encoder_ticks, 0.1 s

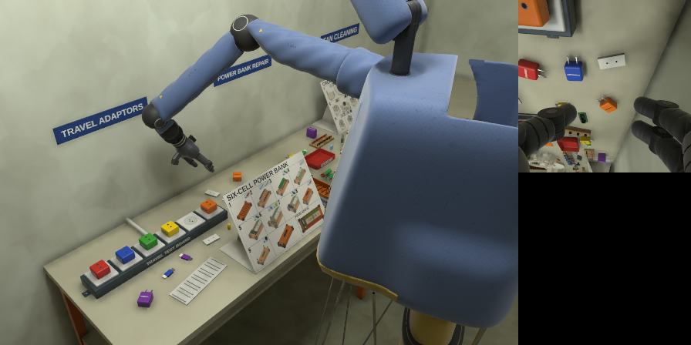R joints 100 22 -137 78 -82 8 162, 816 -399 181, -18 -52 -83, 94 -33 0, 65, tips 0 -44 176, 15 43 178, -15 43 178. Torso joints 917. Base. Camera -35 938 1134, 34 -77 -54, -92 -40 -1
3186,2295,492,2941,1115,2134,3887,65,0,-44,176,15,43,178,-15,43,178,917,0,0,2048

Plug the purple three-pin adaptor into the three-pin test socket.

3200,2334,462,2970,1127,2114,3877,66,0,-45,176,15,44,178,-15,44,178,916,0,0,2048
